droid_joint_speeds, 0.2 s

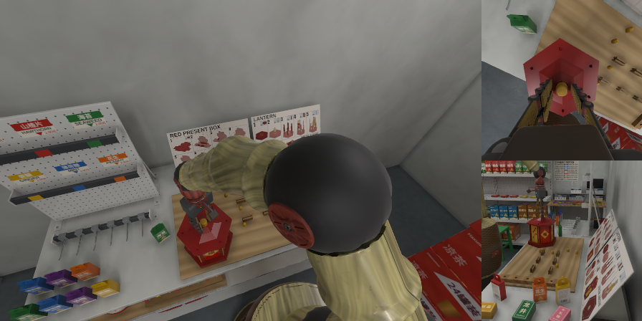R joints -37 -1 34 104 0 43 -5, 405 283 224, 0 0 -100, 66 -75 0, 42. Torso joints 256. Camera 54 187 945, 66 -7 -75, -11 -99 0

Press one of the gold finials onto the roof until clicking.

[0.00, 0.00, 0.00, 0.00, 0.00, 0.00, 0.00, 0.68, 0.000]
